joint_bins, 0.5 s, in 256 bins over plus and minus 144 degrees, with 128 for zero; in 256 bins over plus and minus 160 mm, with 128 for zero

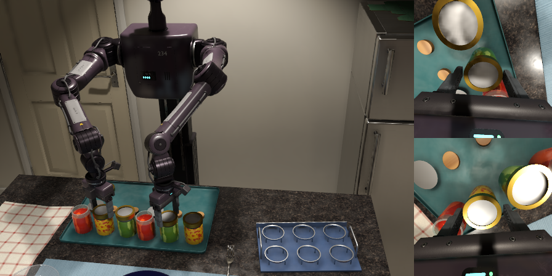R joints 80 14 -97 54 -77 -2 157, 591 -113 98, 0 0 -100, 46 89 0, 75. L joints 96 9 -133 60 -54 24 -150, 600 128 97, 0 0 -100, 89 -46 0, 75. Torso joints 919. Base. Camera 1780 501 1101, -85 -16 -49, -16 99 -4

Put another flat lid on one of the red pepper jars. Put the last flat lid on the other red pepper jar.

135 134 122 140 129 133 121 173 131 131 132 135 124 125 137 173 130 128 128 128
